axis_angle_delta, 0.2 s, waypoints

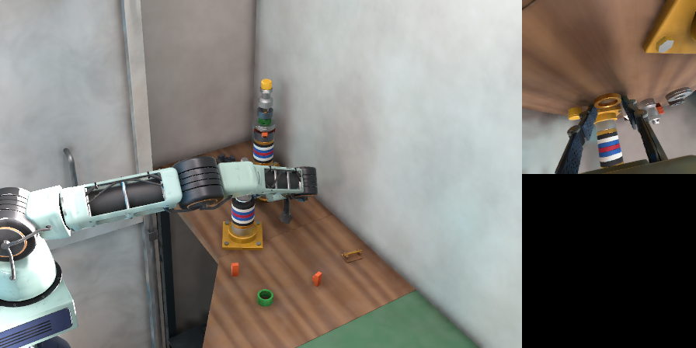R 722 169 24, 13 75 -64, -99 17 0, 55. Base. Camera -77 -1026 1092, 45 69 -57, 85 -52 4

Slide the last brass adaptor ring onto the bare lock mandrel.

position: -0.1 -0.4 1.3; rotation: -0.86 -0.27 -0.42 0.1; gripper: 4.5
base: 0.0 0.0 0.0
